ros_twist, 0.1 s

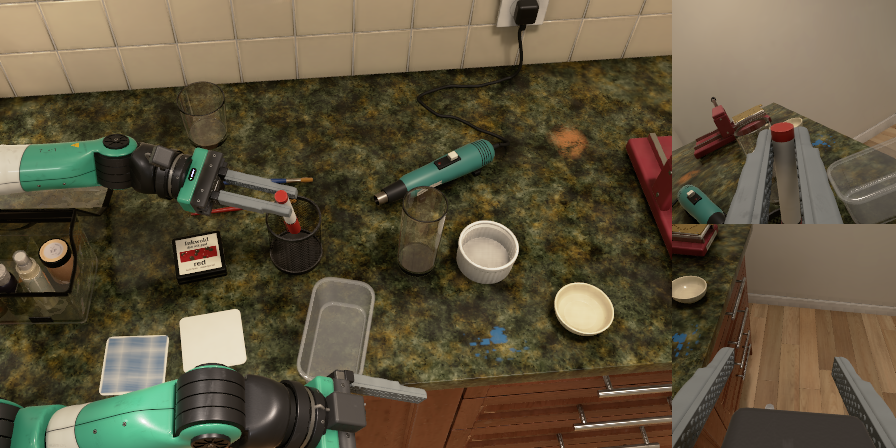R 535 -200 1111, 84 0 -54, 0 -100 0, 80. L 406 138 1096, 93 -35 -1, -34 -90 -28, 16. Base. Camera 422 -465 1896, 5 57 -82, 100 -9 0

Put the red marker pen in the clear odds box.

right_twist: {linear: {x: 0.000, y: 0.000, z: 0.000}, angular: {x: 0.00, y: 0.00, z: 0.00}}
right_gripper: {position: 0.080}
left_twist: {linear: {x: 0.035, y: -0.116, z: 0.066}, angular: {x: 0.22, y: -0.02, z: -0.45}}
left_gripper: {position: 0.000}
cmd_vel: {linear: {x: 0.000, y: 0.000}, angular: {z: 0.00}}
